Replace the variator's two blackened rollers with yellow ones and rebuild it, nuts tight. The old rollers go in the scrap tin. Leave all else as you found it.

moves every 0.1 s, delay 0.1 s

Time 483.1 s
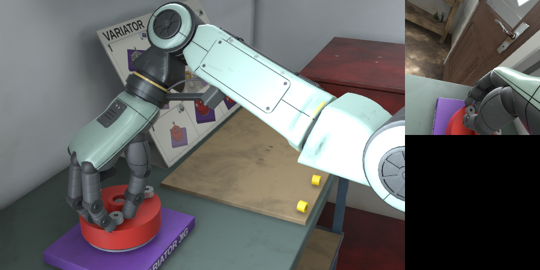C526 R470598391500600500413500450016t520538648i532574649m508574649r486550570e557558359

R500501499500539501500r500499502
R500500499501537501500t500499500i499501500m500501500r500499505
R500500499501535500500t499502501i499498501m500498501r500498509
R500500499501533500500t499504501i499497501m500496501
R500500499501532500500t500505500i500496500
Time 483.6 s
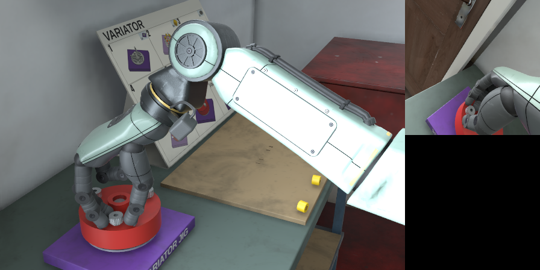C526 R470598391500600499402501519017t520538649i531574650m508574650r486548577e569564346

R500500499501527500500t500506500i500494500m500500499
R500500499501520500500t501506498i500497499m500497498
R500500500501507500500t501512496i499494498m499493497r500501498
R500500500501491500500t503519493i498492496m499489496r500500496
R500500501500479500500t503517494m499491496
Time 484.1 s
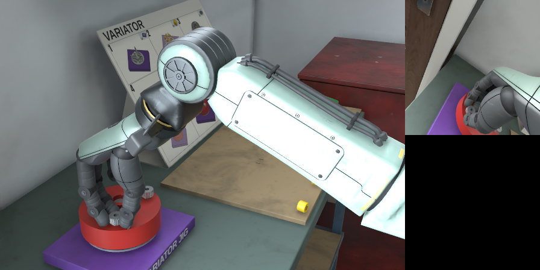C526 R470598390500600500413500549011t519542649i531571650m508572650r486549578e572565342

R500500501500472500500t502514496i499494498m500493498r500500497
R500500501500469500500t501517494i498492497m500492497r500500497
R500499501500467500500t501519494i498491497m500491497r500500497
R500500501499466500500r500501497
R499500501499464500500r500501497
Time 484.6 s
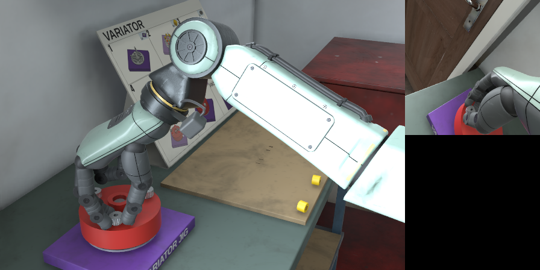C526 R470598391500600501400500496010t520542649i531571650m508571650r486548573e568564347

R499500501499462500500r500501497
R499500501499460500500
R499500501500458499500t500519493r500501497
R499500501500459499500t500513496i499494498m500494498r500501499
R499499501499469499500t500504499i500498499m500498499r500500501
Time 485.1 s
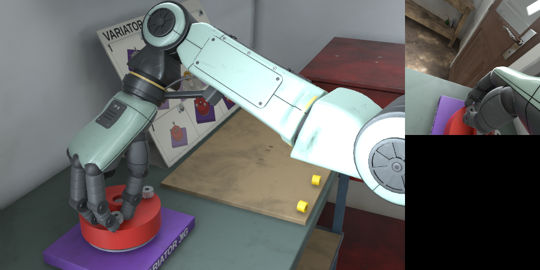C526 R470598391500600501430500428010t520542649i531571650m508571650r486550569e555557361

R499499500499482500500t500499500i500501500m500501500
R499500500500492500500
Rt499499500m500501500
Ri500501500m500501500
R500500500t499497500i500503500m500504500
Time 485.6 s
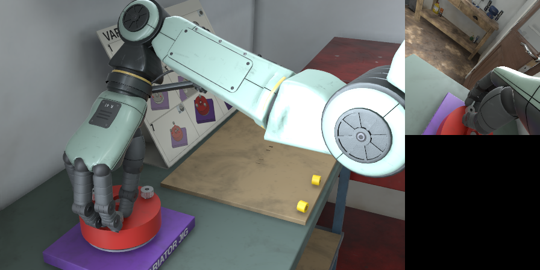C526 R470598391499600500450500413014t521539649i531573650m508573650r486550570e547552367

Rt499496500i500504500m500505500
Rm500503500
Ri500501500r500499504
R500500500500503500500r500499506
R500500500500510500500r500499507
